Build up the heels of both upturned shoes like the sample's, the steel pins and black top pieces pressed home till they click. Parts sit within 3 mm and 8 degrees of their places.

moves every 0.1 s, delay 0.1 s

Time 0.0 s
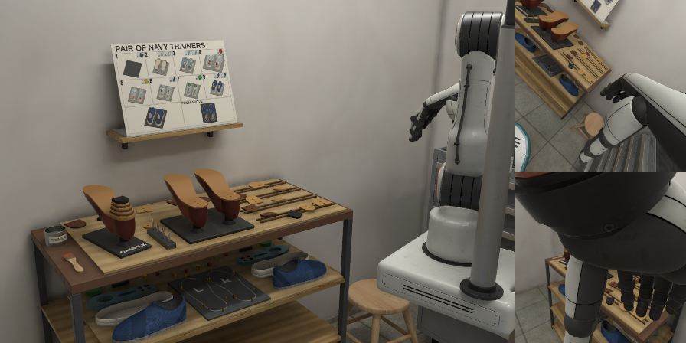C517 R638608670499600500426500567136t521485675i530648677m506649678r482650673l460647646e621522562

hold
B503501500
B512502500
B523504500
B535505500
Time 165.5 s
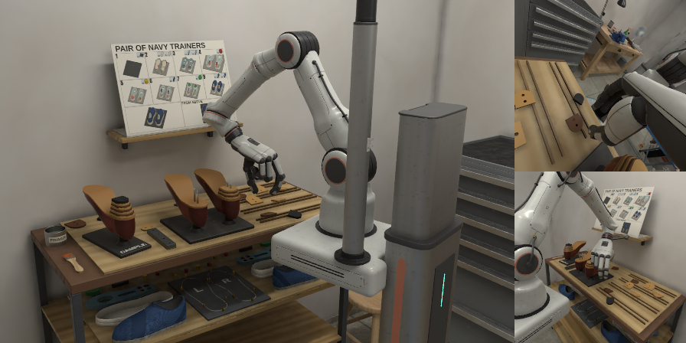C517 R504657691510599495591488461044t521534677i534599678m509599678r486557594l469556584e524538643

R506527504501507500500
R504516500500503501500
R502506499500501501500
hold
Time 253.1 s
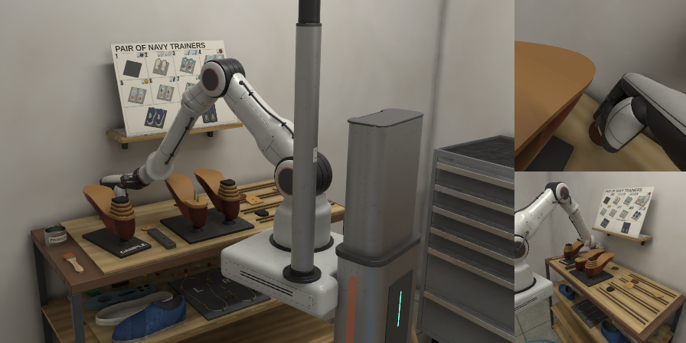C517 R368678686463593496426473562000t530562614i524569677m508562605r486557594l468555585e474553628

R511501502498501495500
R510501502498501496500i500498499
R509501502499501496500
R509501501499501496500
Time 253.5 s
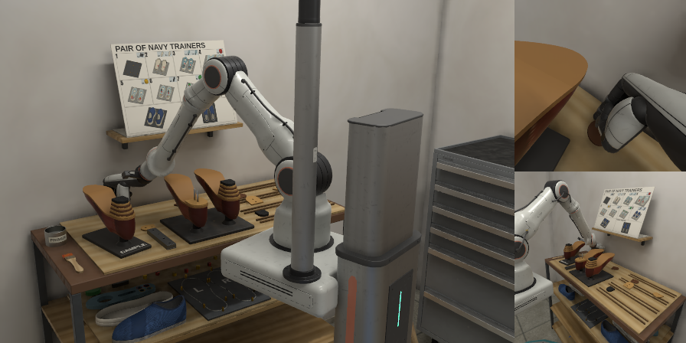C517 R372679687469595495426479564000t530562614i525566676m508562605r486557594l468555585e476552628

R508501500499500497500i499502501
R507501501499500498500
R506501501499500498500
R505501500499500498500
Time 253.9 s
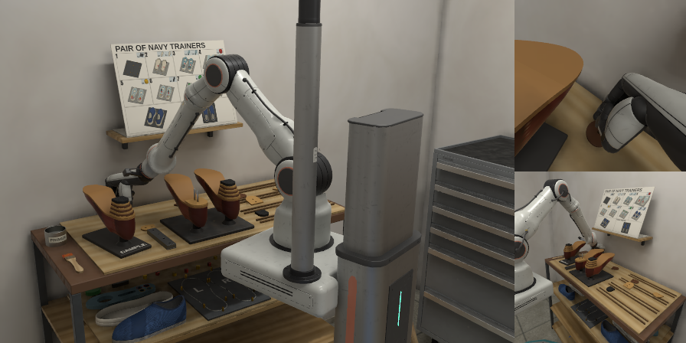C517 R374678688471596494426482564000t530562614i524568677m508562605r486557594l468555585e476551628

R503500500
R502497500
R504491501i500498499
R506486502
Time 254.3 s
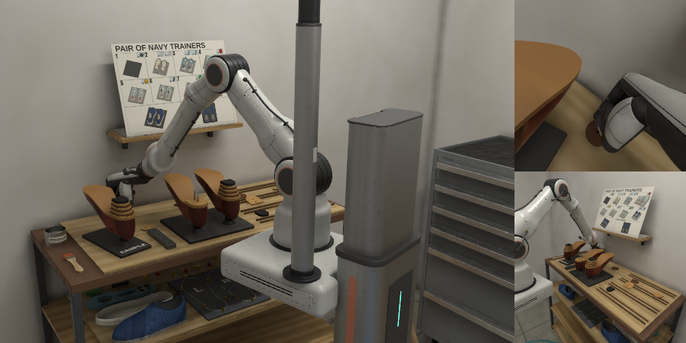C517 R375677688473596493425484565000t530562614i524568677m508562605r486557594l468555585e478550627

R508488502
R509493502
Ri500499500
hold
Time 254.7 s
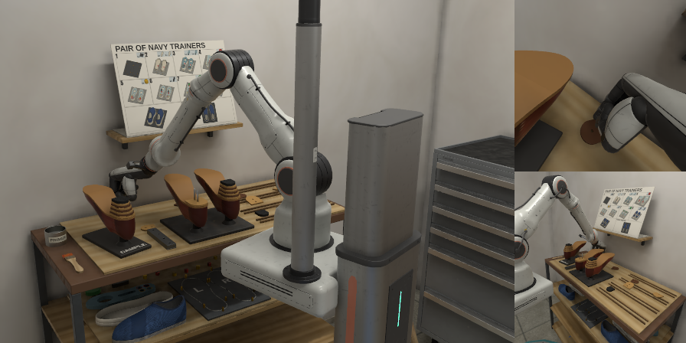C517 R378673689472596493426483565000t530562614i524567676m508562605r486557594l468555585e480548627

R501500499i500500501
hold
R501499498
R503497494
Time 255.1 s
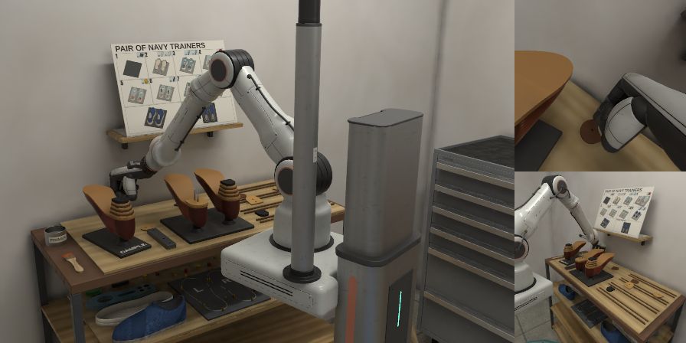C517 R378674689473596493425484565000t530562614i525567677m508562605r486557594l468555585e480548626

R506495488
R512491476
R517488466
R523490463
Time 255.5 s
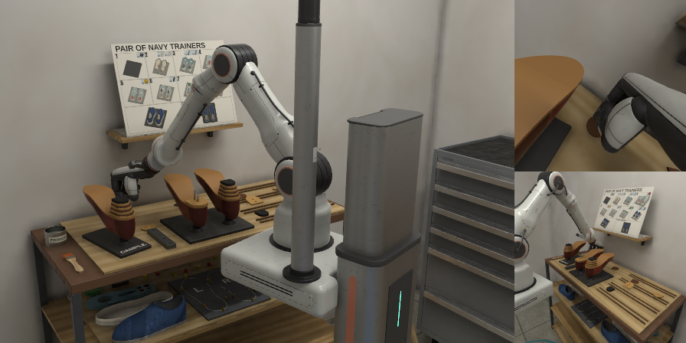C517 R382670679472596493426483565000t530562614i525567677m508562605r486557594l468555585e484541620

R525495466
R521500476
R515503486
R508504493
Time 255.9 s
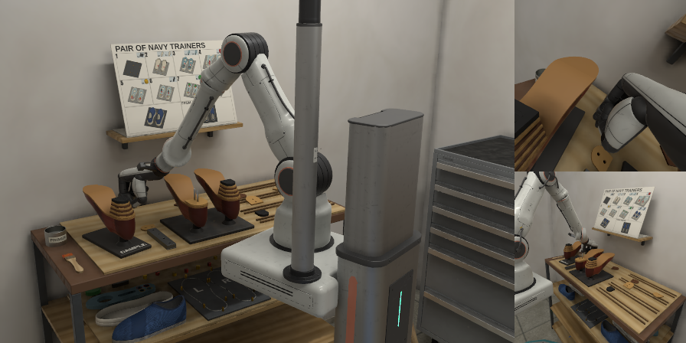C517 R391669669472596494426483565000t530562614i525567677m508562605r486557594l468555585e489536615

hold
R501500499
hold
Ri500502500
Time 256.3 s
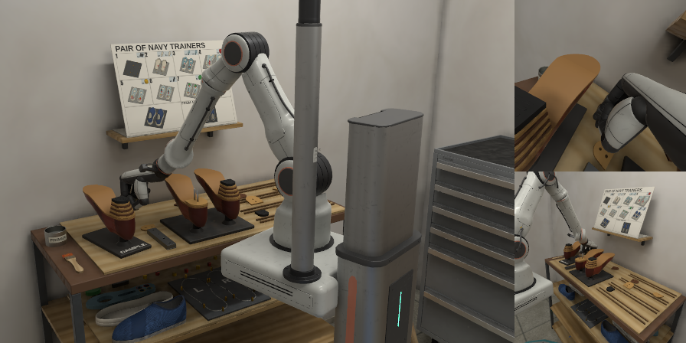C517 R392670668473596493425484565000t530562614i525567677m508562605r486557594l468555585e489536614

Rt499501511i499513504m500500506
Rt497491539i497539507m499506531
Rt494458561i501563505m498537561l501500500
Rt492425548i507561499m500572563
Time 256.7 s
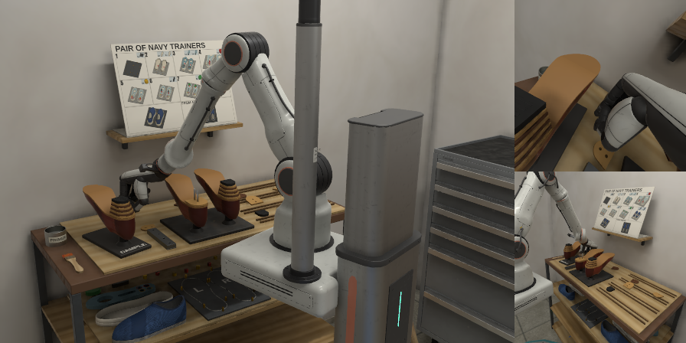C517 R392670668473596493425484565011t527554653i523603683m507568639r486557594l469555585e489536615

Rt495432522i507538496m498570539l501500500
Rt498462502i508524495m503553512
Rt500487498m502525501
Rt500496499
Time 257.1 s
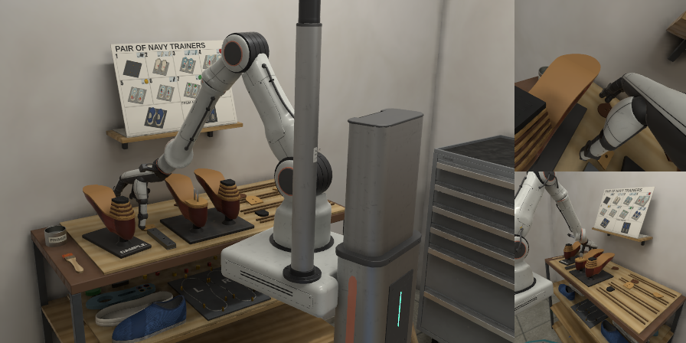C517 R392670668473596493425484565136t522487676i533647678m508646679r486557594l469555585e489536615

hold
hold
hold
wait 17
R501498501t500507501i500496501m500498499
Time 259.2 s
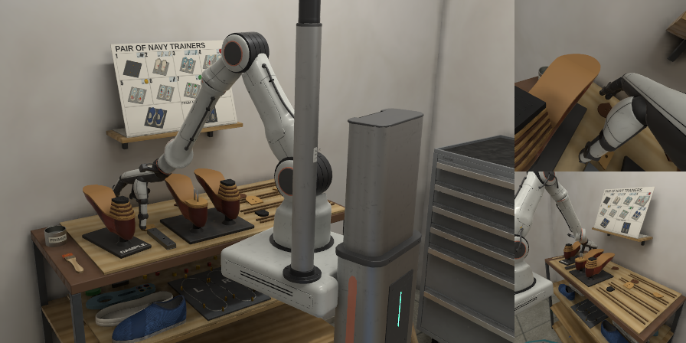C517 R392670668473596493425484565136t522484675i533649677m509649678r486557594l469555585e489536615

R500497502499499500500t500513502i500490501m500493500
R499495505498498500500t499517502i500486501m500488500
R499494507498497500500t499514500i500488500m500488500
R499492508498497500500t500511500i500489500m500489500
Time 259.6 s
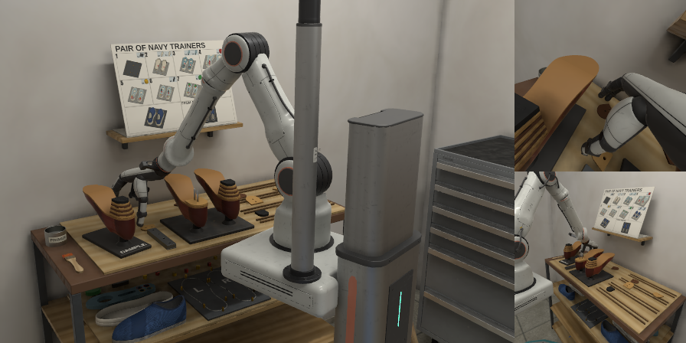C517 R391668670473596490424485563113t521502677i533634678m509638678r486557594l469555585e490536616

R499493508497498500500t500510500i500489500m500488500
R499493509497498499500t500512500i500489500m500488500
R500495509497498498500t500512500i500489500m500488500
R500495507497499497500t500510500i500489500m500488500
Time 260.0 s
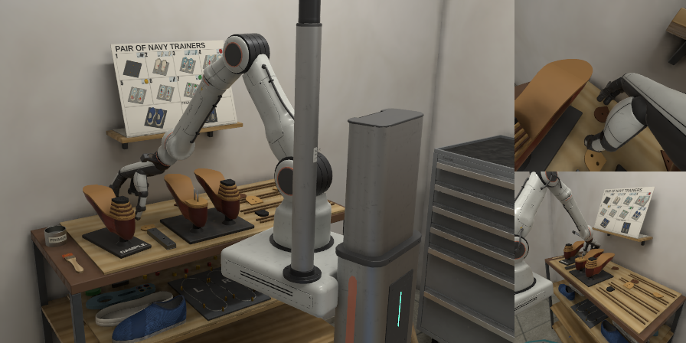C517 R390666673475596486422489561089t521513677i533622678m509625678r486557594l469555585e490537618

R501495507497500496500t500509500i500489500m500488500
R501496507497500496500t500507500i500490500m500488500
R501497506498501496500t500501500i500495500m500495500
R500497505499501495500t500502500i500497500m500495500
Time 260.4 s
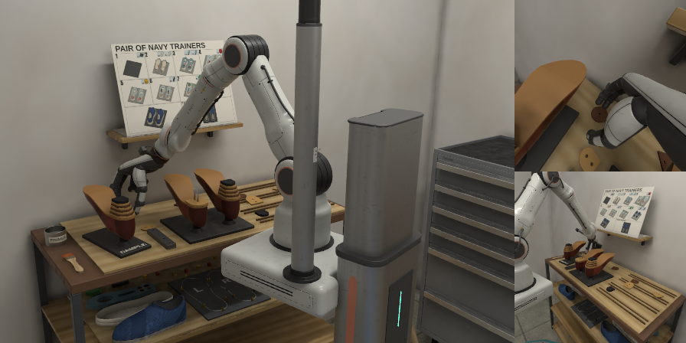C517 R390665676481596481421497561064t521524677i533608678m509610678r486557594l469555585e489538620

R500496505499502495500t500500499i500498500m500499500
R500498504500503494500t500505499i500496499m500497499r500501498l501501498
R500499504500503494500t500500499i500499500m500499500r500501500l501501500
R500500503501503495500t500501500i500501500
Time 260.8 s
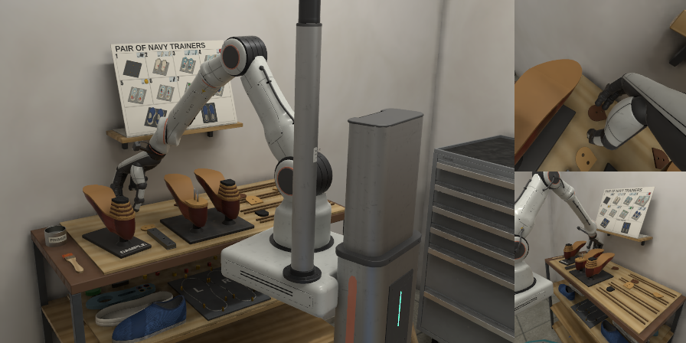C517 R390664679489597480423504564059t521526676i533605678m509607678r486557593l470556583e488539620

R500500503502503495500r500500501
R500500503502504495500
R499500504502505495500
R499501503503505496500
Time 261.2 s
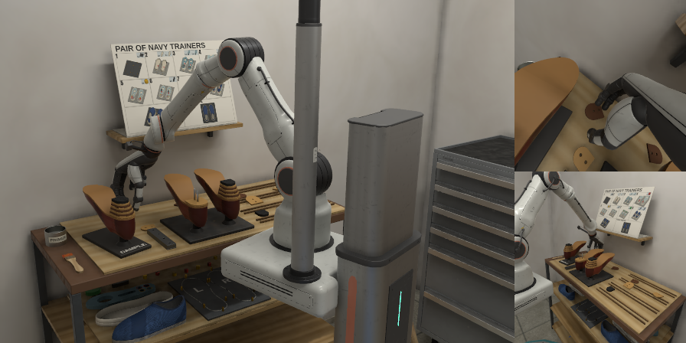C517 R390665680495598483428508569060t521526676i533607678m509607678r486558594l470556584e486540619

R499501503504504497500
R499501504504504497500
R499501504504505497500
R499502504504505497500
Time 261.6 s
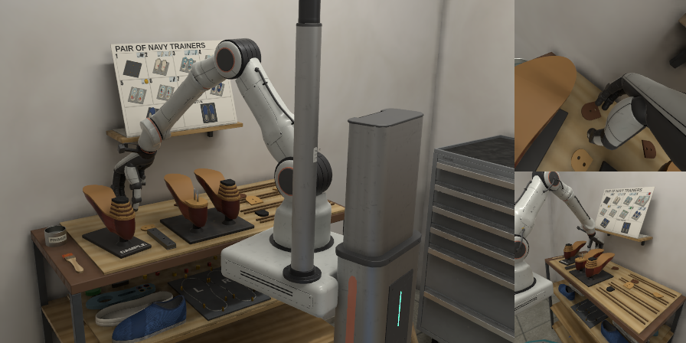C517 R389666682499599488433508574060t521526676i533607678m509607678r486558594l470556584e484540618

R498502505504505498500
R497503506505505498500
R497503506505505498500
R496505508505506498500
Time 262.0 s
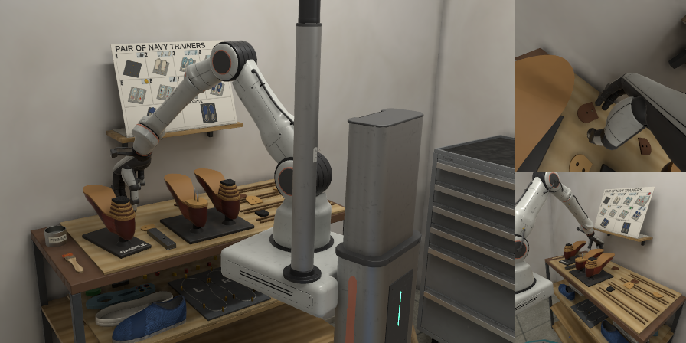C517 R388668685501600494439505579060t521526676i533607678m509607678r486558594l470556584e481542617

R495507509505506498500
R495510507504504499500
R497510505503502499500
hold
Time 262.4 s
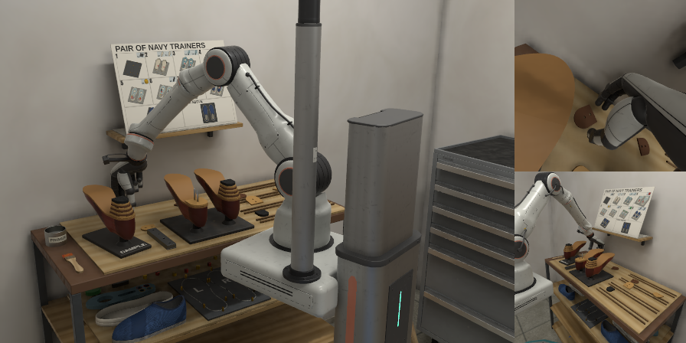C517 R386672689504600500445502583060t521526676i533607678m509607678r486558594l470556584e476546619

hold
R501499500
hold
hold
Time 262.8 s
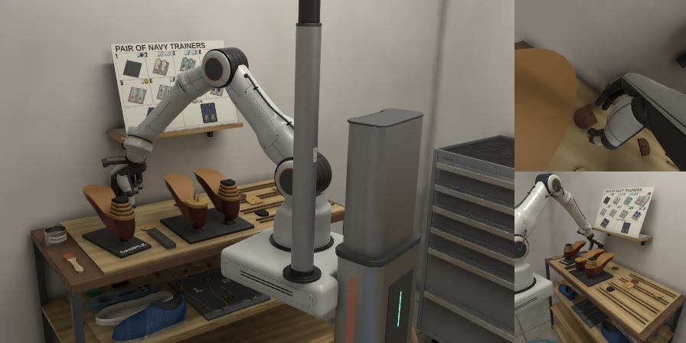C517 R386672689504600500445502583060t521526676i533607678m509607678r486558594l470556584e476546619

hold
R500500498500503501500
R498502497500506501500
R495503496500510500500
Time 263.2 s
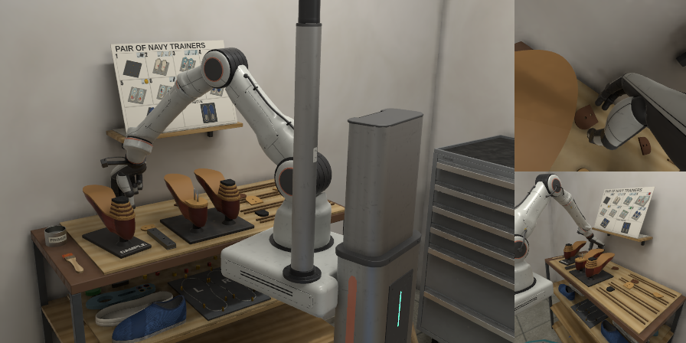C517 R385673688503600500449502586060t521526676i533607678m509607678r486558594l470556584e475547618

R493504495500513500500
R493504495500514500500
R494505495500512500500
R497505497500507500500
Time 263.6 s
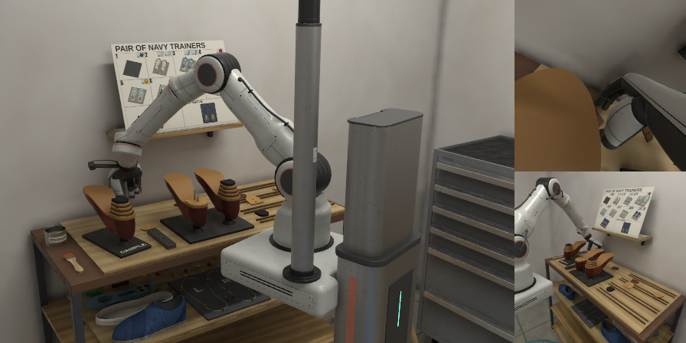C517 R382675686503600499466502594060t521526676i533607678m509607678r486558594l470556584e470550617

R500506498500503500500t500502501i500497500m500497500
R500503500t500504501i500495500m500495500
R501501500t500505500m500495500
Rt500505500i500501500m500495500
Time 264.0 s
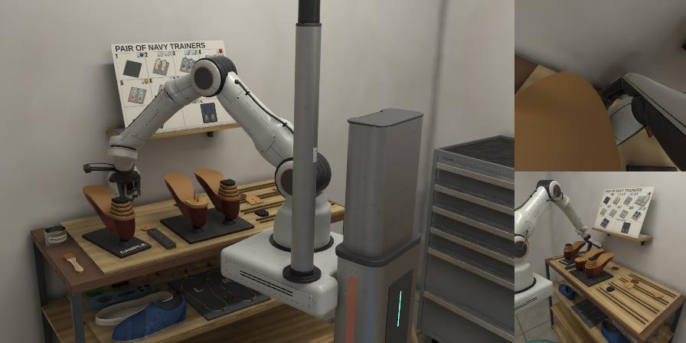C517 R381677686503600499469502595056t521527677i533605678m509604678r486558594l470556584e469551617

Rt500506500m500495500
Rm500495500
Rt500506500m500495500
Rt500507499m500495500
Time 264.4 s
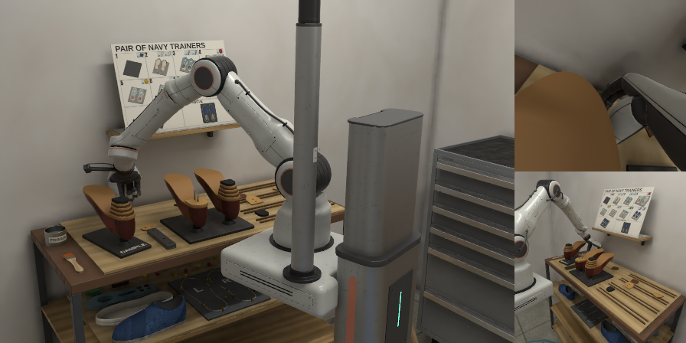C517 R381677686503600499469502595051t521530677i533607678m509598678r486558594l470556584e469551617

Rt500507499m500500499
R501500500t500507499m500500499
R501500500
R501499500t500505500
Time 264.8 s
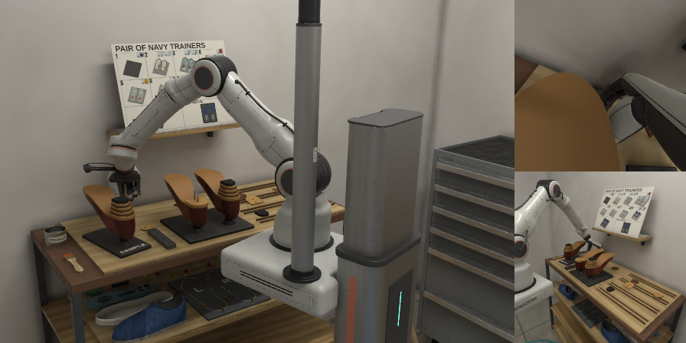C517 R381677686503600499469502595045t521536677i533607678m509598678r486558594l470556584e469551617

hold
R502498500t501500500i500499500
R502497500t501505498i500497499m500497499r500500499l500500499
R501496500t501509497i500494499m500495498r500500496l501500496
R501494500t501512497i500494499m500494498
